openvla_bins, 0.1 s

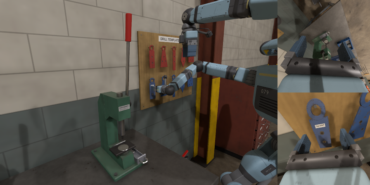R 159 -44 1242, -45 -17 88, 89 -13 44, 87. L 253 -193 717, 4 98 21, -10 22 -97, 94. Camera 554, -4 -98 -21

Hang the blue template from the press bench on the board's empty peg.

136 130 118 128 128 128 237 128 128 128 128 128 128 255
